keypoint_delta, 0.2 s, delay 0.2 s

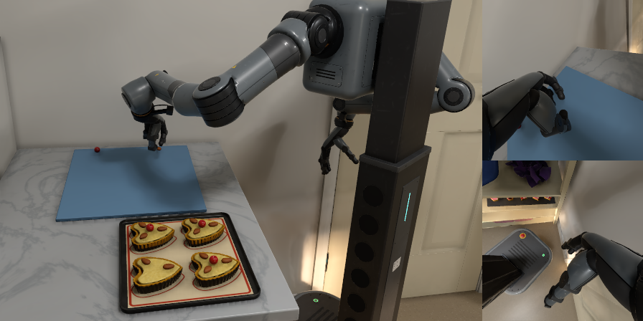R 365 650 1562, 37 84 -39, -75 52 41, 96, tips 17 -13 122, 29 106 123, 6 107 125, -18 107 121. L -235 542 1393, 1 100 0, -11 0 -99, 11, tips 17 -27 107, 26 -66 109, 6 -43 74, -13 -40 66. Base. Camera 1432, 1 38 92, 100 -4 0

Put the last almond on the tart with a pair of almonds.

L494501561492500507507500493t500500500i500500500m500500500r500500500 B500500500
